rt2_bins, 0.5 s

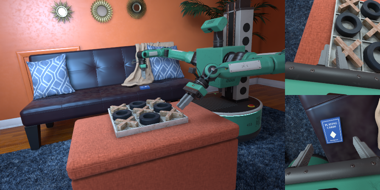R 552 -430 505, 0 0 -100, -13 -99 0, 99. L 655 516 508, 77 0 -64, 0 -100 0, 17. Camera 1021 1230 788, -25 -93 -26, -96 28 -9

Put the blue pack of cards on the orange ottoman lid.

0 128 127 106 128 128 128 26 128 128 128 128 128 128 216
